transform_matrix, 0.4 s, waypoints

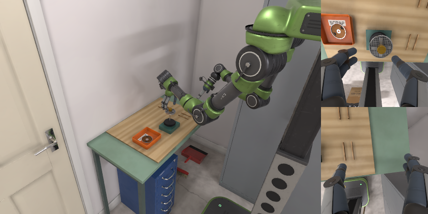R 531 -347 1024, 41 -11 -91, -3 -99 11, 126, tips 0 -75 145, 12 74 147, -12 74 146. L 600 -27 1060, 4 -1 -100, -7 -100 0, 79, tips 0 49 145, 12 -48 146, -12 -47 147. Base. Camera -57 962 1795, 50 -68 -53, -80 -60 2
right matrix: 0.914 -0.026 0.406 0.531 0.021 -0.994 -0.111 -0.347 0.406 0.110 -0.907 1.024; gripper: 0.126; thumb: 0.000 -0.075 0.145; index: 0.012 0.074 0.147; middle: -0.012 0.074 0.146
left matrix: 0.997 -0.068 0.042 0.600 -0.067 -0.998 -0.006 -0.027 0.042 0.003 -0.999 1.060; gripper: 0.079; thumb: 0.000 0.049 0.145; index: 0.012 -0.048 0.146; middle: -0.012 -0.047 0.147
base: 0.000 0.000 0.000

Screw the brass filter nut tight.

right matrix: 0.914 -0.026 0.406 0.530 0.021 -0.993 -0.112 -0.346 0.406 0.111 -0.907 1.024; thumb: 0.000 -0.075 0.146; index: 0.012 0.074 0.146
left matrix: 0.953 -0.030 0.302 0.553 -0.020 -0.999 -0.037 0.113 0.303 0.029 -0.953 1.047; gripper: 0.080; index: 0.012 -0.048 0.147; middle: -0.012 -0.048 0.146
